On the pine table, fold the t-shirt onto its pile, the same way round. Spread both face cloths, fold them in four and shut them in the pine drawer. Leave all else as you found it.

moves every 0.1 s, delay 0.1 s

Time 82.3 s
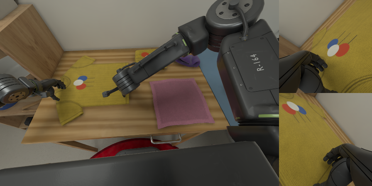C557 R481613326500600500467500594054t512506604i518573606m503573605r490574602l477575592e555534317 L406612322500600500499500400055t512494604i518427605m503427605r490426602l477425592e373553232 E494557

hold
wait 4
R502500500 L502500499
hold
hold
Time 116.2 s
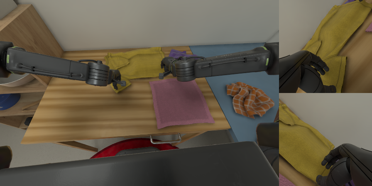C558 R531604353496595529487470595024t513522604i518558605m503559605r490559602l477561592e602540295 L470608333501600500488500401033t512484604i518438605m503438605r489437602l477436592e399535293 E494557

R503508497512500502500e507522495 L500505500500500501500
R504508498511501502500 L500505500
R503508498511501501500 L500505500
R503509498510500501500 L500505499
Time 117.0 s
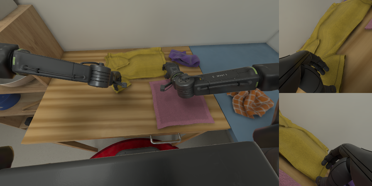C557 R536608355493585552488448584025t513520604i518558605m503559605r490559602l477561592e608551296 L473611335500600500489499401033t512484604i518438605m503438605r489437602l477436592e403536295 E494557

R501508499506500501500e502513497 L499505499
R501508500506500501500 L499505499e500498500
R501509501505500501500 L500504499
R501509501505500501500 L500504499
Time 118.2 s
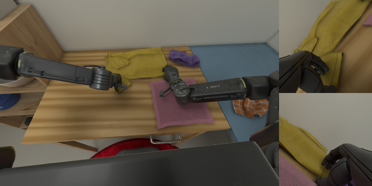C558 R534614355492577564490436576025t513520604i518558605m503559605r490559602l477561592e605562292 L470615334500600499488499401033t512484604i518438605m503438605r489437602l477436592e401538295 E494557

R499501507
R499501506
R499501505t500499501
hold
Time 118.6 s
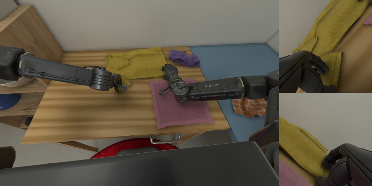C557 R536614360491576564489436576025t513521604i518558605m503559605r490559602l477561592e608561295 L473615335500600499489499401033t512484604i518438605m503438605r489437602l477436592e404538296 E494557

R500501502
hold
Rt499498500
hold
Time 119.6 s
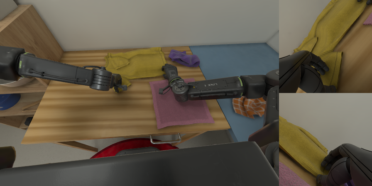C557 R536614361491576564490436576017t513525604i518555605m503555605r490553602l476556592e607562296 L473615335500600500489499401033t512484604i518438605m503438605r489437602l477436592e404538296 E494557

R499502501t500504500m500496500r500494500l500494500
R500502501t500504500i500496500m500495500r500494500l501494500
R500502502t500504500i500496500m500496500r500494500l501494500
Rt500504500i500496500m500495500r500494499l500494500
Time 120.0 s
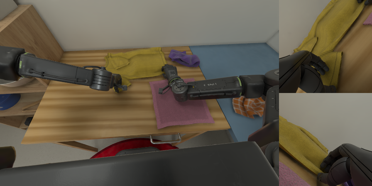C557 R536614362491576564490435576010t513528604i518551605m503551605r490547603l476550592e607562296 L473615335500600500489499401033t512484604i518438605m503438605r489437602l477436592e404538296 E494557

R499502501t500504500i500496500m500495500r500494499l500494500
R499502501t500504500i500496500m500495500l500494500
R499502501t500504500i500495500m500495500
R500502501t499505500i500495500m500495500
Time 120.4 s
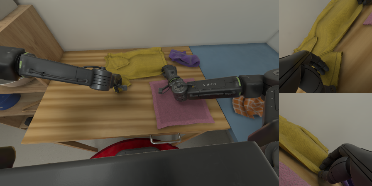C557 R536615362491576564490435576001t513533604i518547605m503545605r490540602l476543592e606562296 L473615335500600500489499401033t512484604i518438605m503438605r489437602l477436592e404538296 E494557

Rt500505500i500495499m500495500
Rt500506500i500494499m500496500
Rt501511496i499493497m501497498
Rt503526488i498486494m501493496
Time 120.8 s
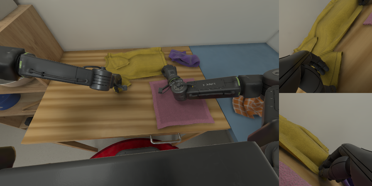C557 R536615363491576564489435576000t513535606i518543606m503540606r490538602l477540592e606562296 L473615335500600500489499401033t512484604i518438605m503438605r489437602l477436592e404538296 E494557

Rt506540476i497478488m502488493
Rt507541474i497478487
Rt508538476i496479488m502488493
Rt507535477
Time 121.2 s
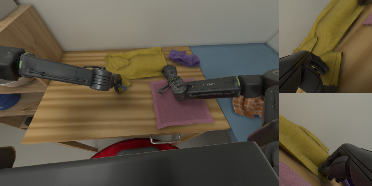C557 R536615363491576564490436576000t511542603i518539605m503539606r490538602l477540592e606562296 L473615335500600500489499401033t512484604i518438605m503438605r489437602l477436592e404538296 E494557

Rt507533478
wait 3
L500503499
L500504499
L500505499
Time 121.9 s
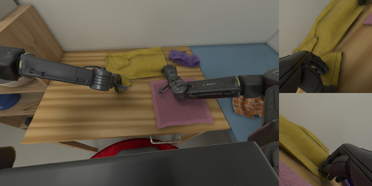C557 R536615363491576564490435576000t512546602i519541605m503538605r490538602l477540592e606562296 L473615335500600500489499401033t512484604i518438605m503438605r489437602l477436592e404538296 E494557

L499504499
L499504499
L499504499
L500505499
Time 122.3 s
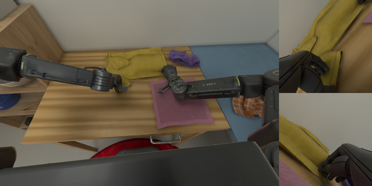C557 R536615363491576564490435576000t512546602i519541605m503538605r490538602l477540592e606562296 L473616335500600500489500401033t512484604i518438605m504438605r489437602l477436592e404539296 E494557

hold
Lm500499501
Lt501500500
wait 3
Lm500498501
hold
hold
Li500499501
L499504499t501495500i500504500m500504500r500505500l500505500
L500504500i500505500
L500504502t500495500i500506500m500505500r500505500l500505500
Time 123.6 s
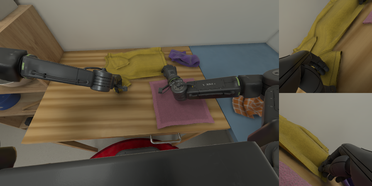C557 R536615363491576564490435576000t512546602i519541605m503538605r490538602l477540592e606562297 L473616336500600500489500401032t512483604i517439606m504439605r489438602l477436592e404539297 E494557

L500504502t500496500i500505500m500505500r500505500l500505500
L500503502t500496500i500505500m500504500r500505500l500505500
L500504501t500496500i500506500m500504500r500505500l500505500
L500504502t500496500i500506500m500504500r500505500l500506500
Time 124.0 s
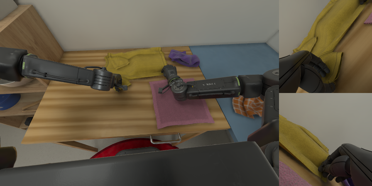C557 R536615363491576564490435576000t512546602i519541605m503538605r490538602l477540592e606562297 L473616337500600500489500401021t513478604i517444605m504445605r489445602l477443592e404539297 E494557

L500504502t500496500i500506500m500504500r500505500l500506500
L500504502t500496500i500506500m500504500r500505500l500506500
L500503502t500496500i500506500m500504500r500505500l500506500
L500504502t500495500i500506499m500504500r500505500l501506500
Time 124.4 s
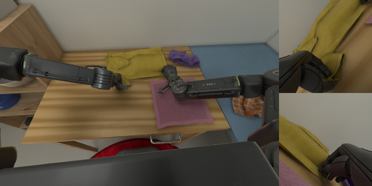C557 R536615363491576564490435576000t512546602i519541605m503538605r490538602l477540592e606562297 L473616338500600500489500401012t513474604i517450606m504450605r489451602l476450592e405539297 E494557

L500504502t500495500i500507499m500504500r500506500l501506500
Lt500495500i500506499m500504500r500506500l501506500
L499503500t500495500m500504501r500506500
Lt500494500i500505499m500504500r500505500
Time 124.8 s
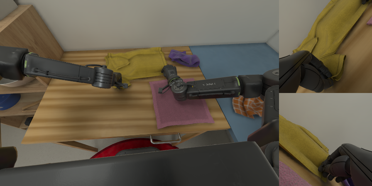C557 R536615363491576564490435576000t512547602i519541605m503538605r490538602l477540592e606562297 L473616339500600500489500401002t513470605i518457605m504454605r489457603l477457592e405539297 E494557

Lt500496500m500505500
Lt500498499m500506500
Lt500489497i499505498m500502499
Lt502473489i498513494m500505496
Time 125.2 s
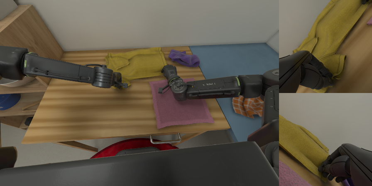C557 R536615363491576564490435576000t512547602i519541605m503538605r490538602l477540592e606562297 L473616339500600500489500401000t513469606i518457606m503459606r489462603l477460592e405539297 E494557

Lt505461479i497520490m501508494
Lt506459474i496523487m501509494
Lt507464476i494522488
Lt507467478m502508496
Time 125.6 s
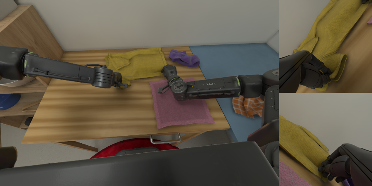C557 R536615363491576564489435576000t512547602i519541605m503538605r490538602l477540592e606562297 L473616339500600500489500401000t511459603i520458606m503462603r489462603l477460592e405539297 E494557

Lt507470479
hold
Lt507474482
Lt507479485
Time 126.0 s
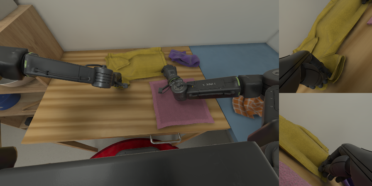C557 R536615363491576564490435576000t512547602i519541605m503538605r490538602l477540592e606562297 L473616339500600500489500401000t511449598i518461604m502461604r489462603l477460592e405539297 E494557

Lt506481487
Lt506482487
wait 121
R499499499500499500500i496480489 L500500499
R499497499t505521487i497486492m501495496r499504501l499504500 L500498500
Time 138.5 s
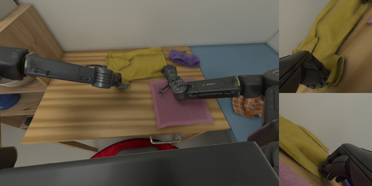C557 R536615363491576564489436576000t512547602i519540605m503538605r490538602l477540592e606562296 L473616339500600500489499401000t511446597i518463603m503465602r489462603l477460592e405539297 E494557

R500495499t502497499i499502499m499510500r499513502l498514501 L500496500
R500493498t501476503i500518501m500519501r499520501l499524501 L500494500
R500492497t501472503i499520501m499519501r499520500l500519500 L500491501
R500491496m500515501r501514499 L499489501i497517490
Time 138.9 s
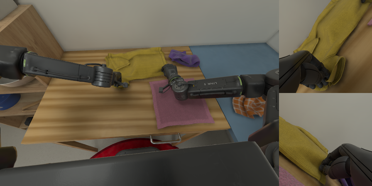C557 R536614363491577564489436576000t512547600i519544604m503544604r489549603l475552593e607562296 L473615339500600500489499401000t511446597i518463603m503465602r489462603l477460592e405539297 E494557

R500490495t501480502i499511500m501511500l502505499 L499488502
R500491494l501504499 L499489503
R500493494 L499489503
R500495493 L499489504
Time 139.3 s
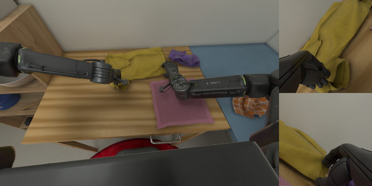C557 R536610361491576564489436576033t513517605i518563605m503563605r490563602l477565592e608560295 L473611340500600500489500401000t511446597i518463604m503465602r489462603l477460592e405536296 E494557

R500496492 L499489504
R501496491 L499489505
R501497489 L499490505
R501497488 L499490506
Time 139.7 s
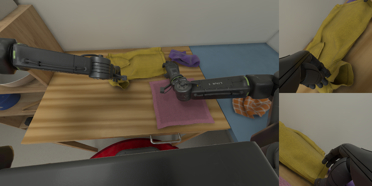C557 R536609359491576564489436576035t513516605i518563605m504563606r490563602l477566592e609560294 L473607342500600499489499401000t511446597i518463604m503465602r489462603l477460592e404534295 E494557

R501498487e504496497 L498491506e500491498
R501498486 L498491507e500492498
R501499487 L498492507e500491498
R501500488 L499493506
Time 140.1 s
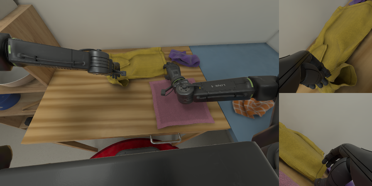C557 R537608355491576564489436576035t513516605i518563605m504563606r490563602l477566592e611559292 L473604344500600499489499401000t511446597i518463604m503465602r489462603l477460592e404532295 E494557

R501500490 L499495504
R500501492 L499497503
R500501494 L499498502
hold
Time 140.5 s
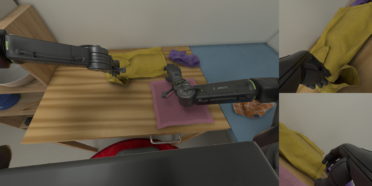C558 R534608350491576564490436576035t513516605i518563605m504563606r490563602l477566592e608560288 L470603344500600499488499401000t511446597i518463604m503465602r489462603l477460592e401531294 E494557

hold
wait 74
L500499499
L500497499
L499495500501500499500
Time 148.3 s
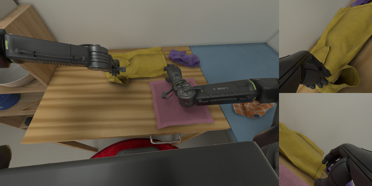C558 R534608349491576564490436576035t513516605i518563605m504563606r490563602l477566592e609560288 L470602344500600500488499401000t511446597i518463603m503465602r489462603l477460592e402531294 E494557

L499493500
L499491501
L499489502
L499488503
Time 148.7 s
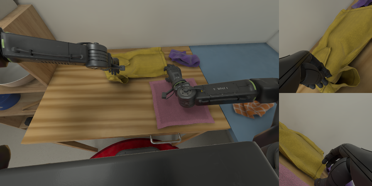C558 R534608349491576564490436576035t513516605i518563605m504563606r490563602l477566592e609560288 L470600345500600500488500401000t511446597i518463603m503465602r489462603l477460592e401530293 E494557

L498488504
L498488504
L498489505
L499490505
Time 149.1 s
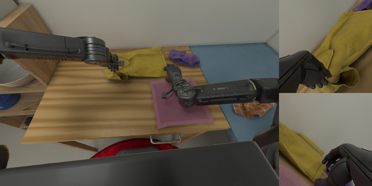C558 R534608349491576564490436576035t513516605i518563605m504563606r490563602l477566592e608560288 L469596346500600500488500401000t511446597i518463603m503465602r489462603l477460592e401528292 E494557

L499491506
L499491506e502492499
L498492507e503492499
L498492507
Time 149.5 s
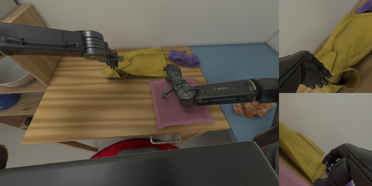C558 R534608349491576564490436576035t513516605i518563605m504563606r490563602l477566592e609560288 L469593348501600500488500401000t511446597i518463603m503465602r489462603l477460592e401527292 E494557

L498493508500499500500
L498493509
L498493510500498500500
L497493511
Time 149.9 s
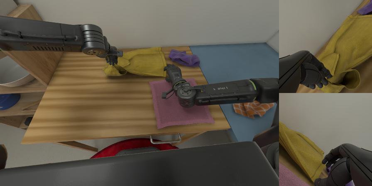C558 R534608349491576564490436576035t513516605i518563605m504563606r490563602l477566592e609560288 L468590351500600500489500401000t511446597i518463603m503465602r489462603l477460592e402525292 E494557

L498494511501498500500
L498495511501498500500
L499497509500498500500
L498498507500498500500
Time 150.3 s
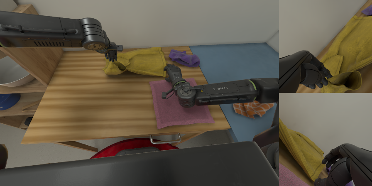C558 R534608349491576564490436576035t513516605i518563605m504563606r490563602l477566592e609560288 L468588355501600500491500400000t511446597i518463603m503465602r489462603l477460592e403525293 E494557

L499499505
L499499503
hold
hold
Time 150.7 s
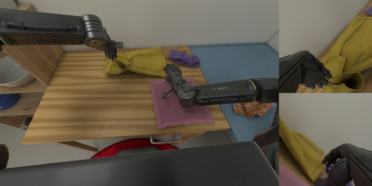C558 R534608349491576564490436576035t513516605i518563605m504563606r490563602l477566592e609560288 L468587358500600500492500400000t511446597i518463603m503465602r489462603l477460592e404525293 E494557

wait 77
R499500499t500498500i500502500m500501500r500502500l500501500
R498500499500499500500t500495500i500505500m500504500r500505500l500504500
R496500499
R495500499501498500500i500503500
R493501499501497501500
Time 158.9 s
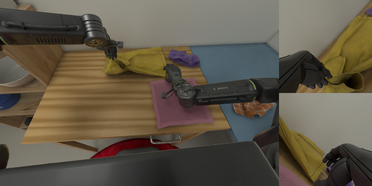C558 R534608349491577564489436576043t513512605i518567605m504567606r490568602l476569592e608560288 L468587358500600500493500400000t511446597i518464603m503465602r489462603l477460592e404525293 E494557

R493501499
R492501499501497500500
R492501499501497500500
R492500498501497500500
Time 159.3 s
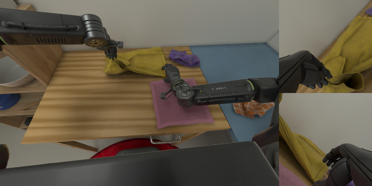C558 R531608349488576564487435575044t513511605i518568605m504567606r490568602l477569592e608560289 L468587358500600500493500400000t511446597i518464603m503465602r489462603l477460592e404525293 E494557

R493500498501497500500
R493500499501497500500
R492501499
R492501499500497500500
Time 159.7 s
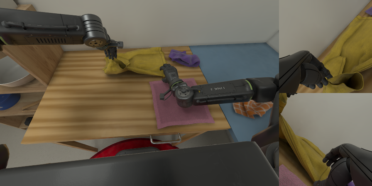C558 R529608349486575565484434574044t513511605i518568605m504567606r490568602l477569592e607561290 L468587358500600500493500400000t511446597i518464603m503465602r489462603l477460592e404525293 E494557

R492501499500497500500
R493501500501497500500
R493500500
R492501499501498501500e496496506
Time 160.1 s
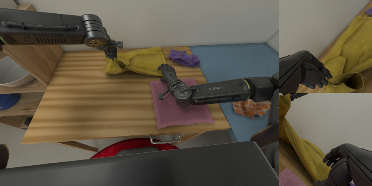C558 R527608349484575564482434573044t513511605i518568605m504567606r490568602l477569592e606561291 L468587358500600500493500400000t511446597i518464603m503465602r489462603l477460592e404525293 E494557

R492500499501497501500e496496505
R492501499e496498505
R493501500500498500500
R493501500500498500500
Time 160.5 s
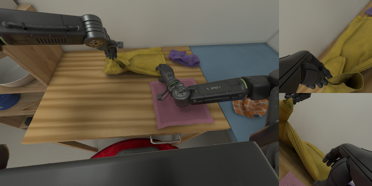C557 R527608351481574564480433571044t513511605i518568605m504567606r490568602l477569592e608560295 L470586359500600500493500400000t511446597i518464603m503465602r489462603l477460592e407524294 E494557

R492501500501498500500
R492501500501498500500
R492501500501498500500
R493501500500498500500
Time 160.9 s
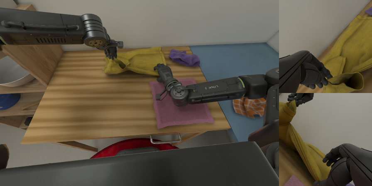C558 R521608350481574565479433571044t513511605i518568605m504567606r490568602l477569592e603561294 L468587358500600500493500400000t511446597i518464603m503465602r489462603l477460592e404525293 E494557

R493501500500498500500
R492501500500498500500
R492501500
R492500500501499500500
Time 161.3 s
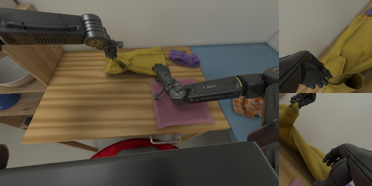C558 R520608350479574564478433570044t513511605i518568605m504567606r490568602l477569592e602562295 L468587358500600500493500400000t511446597i518464603m503465602r489462603l477460592e404525293 E494557

R492500500501499500500
R493500501
R493501501500499500500
R493501501500499500500
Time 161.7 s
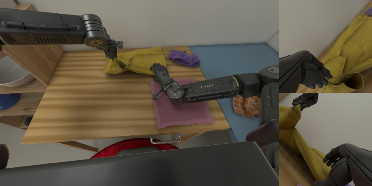C558 R517608350478573564477432570044t513511605i518568605m504567606r490568602l477569592e601562296 L468587358500600500493500400000t511446597i518464603m503465602r489462603l477460592e404525293 E494557

R492501501
R492501501
R492501501
R493502501
